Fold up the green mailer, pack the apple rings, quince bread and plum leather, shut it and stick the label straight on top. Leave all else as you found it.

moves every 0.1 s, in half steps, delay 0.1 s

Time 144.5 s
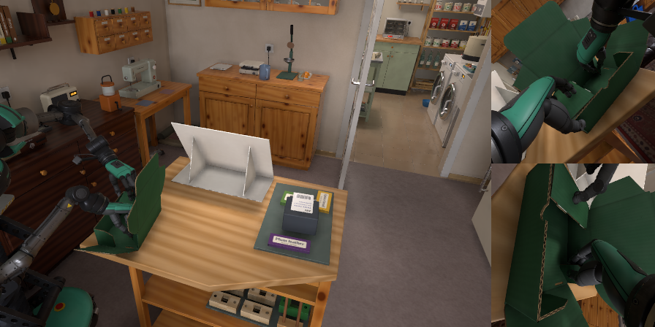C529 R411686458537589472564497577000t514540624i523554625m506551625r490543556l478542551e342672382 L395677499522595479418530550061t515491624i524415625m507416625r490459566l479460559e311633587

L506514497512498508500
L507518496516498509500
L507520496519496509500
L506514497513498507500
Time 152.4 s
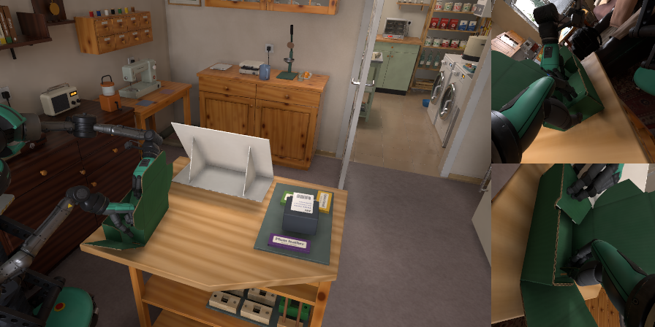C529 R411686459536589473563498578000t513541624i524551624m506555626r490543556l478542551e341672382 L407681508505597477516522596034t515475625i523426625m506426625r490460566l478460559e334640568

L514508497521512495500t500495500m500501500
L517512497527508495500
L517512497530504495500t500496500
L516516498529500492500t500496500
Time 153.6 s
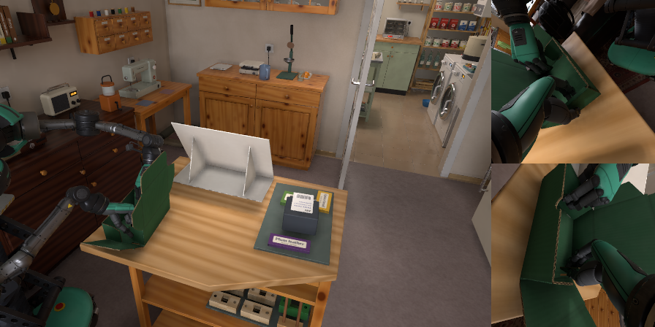C529 R411686459536589473563498578000t514541624i524551624m506554626r490543556l478542551e341672382 L412686508512599511527486595020t515463624i524427625m507428625r490459565l479460558e342634560

Lr500500497
Lr500500497l500500498
Lr500500497l500500498
Lr500500497l500499498
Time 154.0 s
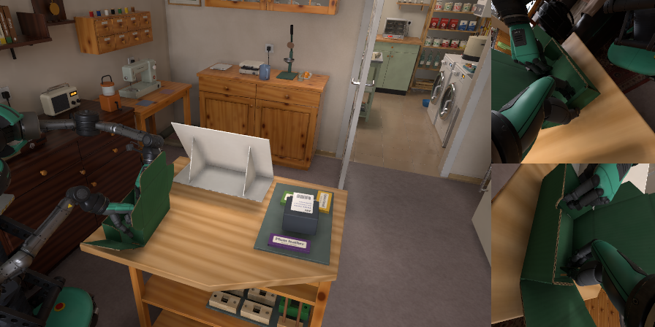C529 R411687459536589473563498578000t514541624i524551624m506554626r490543556l478542551e341672382 L412686509512599511528486595019t515462624i523428625m506429625r490460561l479460555e342634560

L501504499t504472486i499513497m500513495l500499498
L507504498500504500500t504470485i499514496m500514495r500499497l500499498
L510502498500506500500i499515496m499515495l500499498
Ll500499498
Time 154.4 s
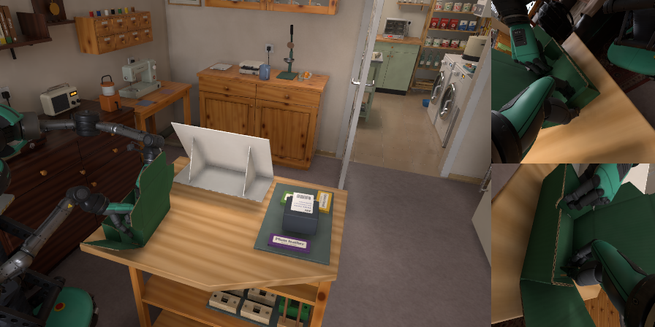C529 R411687459536589473563498578000t515541624i524552624m505554626r490543556l478542551e341672382 L413686508512599510530487594016t515461623i524429625m506430625r490459557l478459552e343634559

L501502499501502499500m499514495r499499499
hold
hold
Lt504474487i498512497m500511496r500499499
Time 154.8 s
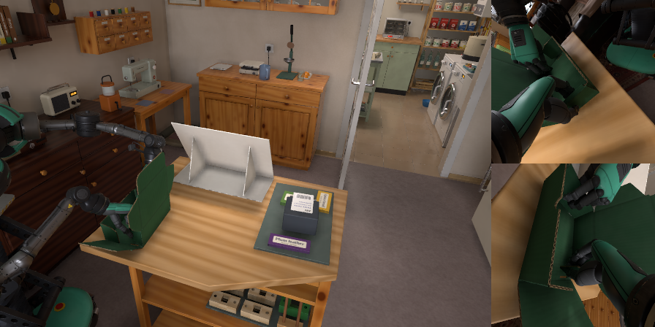C529 R411687458536589473563498578000t517541624i524553624m505553625r490543556l478542551e341672382 L413686508513599510531486594010t515458622i524432624m506434624r490458556l478458551e343634559

hold
hold
Rt511529484 L500500500t504473487i499512497m500511496
hold
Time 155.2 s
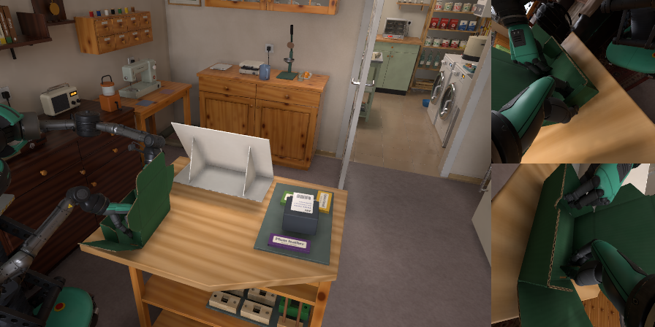C529 R411687458536589473563498578000t517541624i524553624m505553625r490543556l478542551e341672382 L413686508513599511531486594007t515457622i523434624m506436624r490456556l478458551e343634559

hold
hold
Lt503473486i498511497m499510497
hold
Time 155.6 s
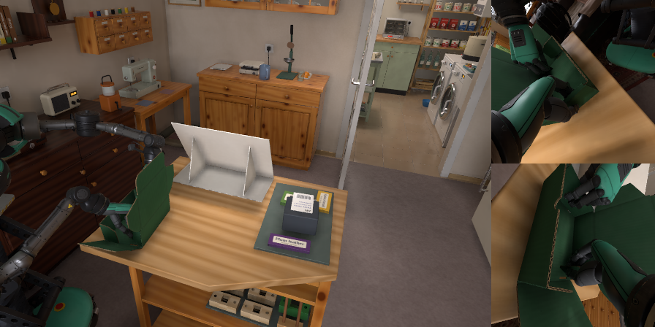C529 R411687458536589473563498578000t517541624i524553624m505553625r490543556l478542551e341672382 L413686508513599511531486594004t515456623i523435624m507437624r490456556l478458551e343634559

Rt510529485 Lt502477489i499509497m499508497
L500504500499502501500t501483493i500506499m499505498
L500508503500504500500t501488495i500504499m500503499
L500512503500504500500t500490496i500502499m500501499
L500514503t500493497i500502499
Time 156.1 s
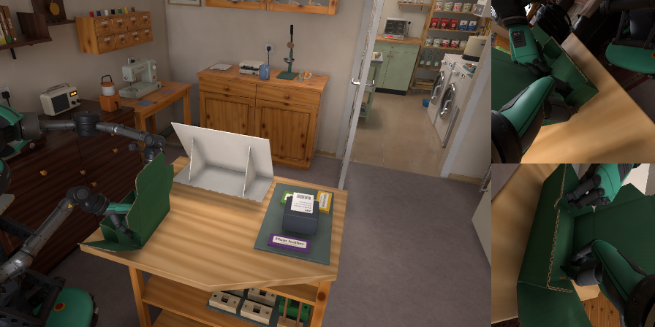C529 R411687458536589473563498578000t517541624i524553624m505553625r490543556l478542551e341672382 L413686508513599510532486594005t515456623i524435625m506437624r490457556l478458551e343634558

L500514503500502503500t500494498i500501500m499500500
Rt509529485 Lt500495498
L500512503t499496499m500499501
Li500501500
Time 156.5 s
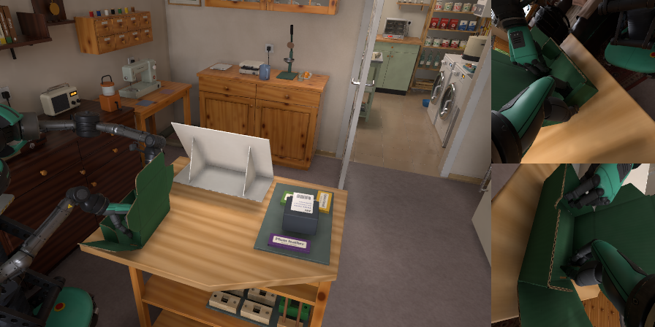C529 R411687458536589473563498578000t517541624i524553624m505553625r490543556l478542551e341672382 L413686508513599510534486593007t515457623i524434625m506435624r490457555l478458551e343634558

Rt506519492i497493497m500487492 Lt500493497i499502499m501501499r500500501
R501502496501496501500t501505498i499498499m500497498 Lt501486494i499505498m500505497
R501498493503490506500t500499500i500501500m499501500 Lt501485493i499506498m500506497
R500490489506482508500t500499500i501501500m499501500
R500480486509474511500t501499500i501502500m500502500 Lm500505499
